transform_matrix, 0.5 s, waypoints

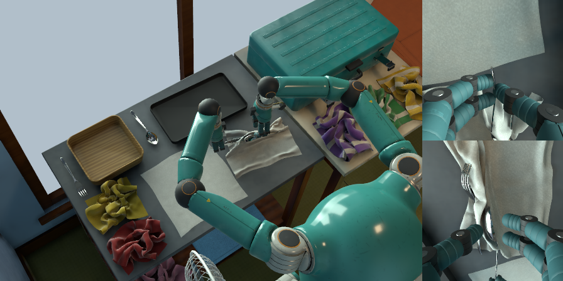R 555 -14 873, -1 7 -100, -97 25 3, 21, tips 0 -19 144, 12 19 146, -12 18 146. L 591 132 832, -7 -14 -99, 94 -33 -2, 0, tips 0 9 145, 12 -5 145, -12 -4 145. Base. Camera -211 707 2466, 43 -29 -85, -53 -85 2
right matrix: -0.251 -0.968 -0.008 0.555 -0.966 0.250 0.069 -0.014 -0.065 0.025 -0.998 0.873; gripper: 0.021; thumb: 0.000 -0.019 0.144; index: 0.012 0.019 0.146; middle: -0.012 0.018 0.146
left matrix: 0.323 0.944 -0.068 0.591 0.934 -0.330 -0.135 0.132 -0.150 -0.020 -0.988 0.832; gripper: 0.000; thumb: 0.000 0.009 0.145; index: 0.012 -0.005 0.145; middle: -0.012 -0.004 0.145
base: 0.000 0.000 0.000

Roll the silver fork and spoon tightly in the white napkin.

right matrix: -0.186 -0.982 -0.013 0.557 -0.981 0.185 0.052 0.003 -0.049 0.022 -0.999 0.847; gripper: 0.003; thumb: 0.000 -0.013 0.143; index: 0.012 0.013 0.145; middle: -0.012 0.013 0.145
left matrix: 0.323 0.944 -0.069 0.591 0.934 -0.330 -0.137 0.132 -0.152 -0.020 -0.988 0.833; thumb: 0.000 -0.017 0.129; index: 0.012 0.015 0.134; middle: -0.012 0.016 0.133
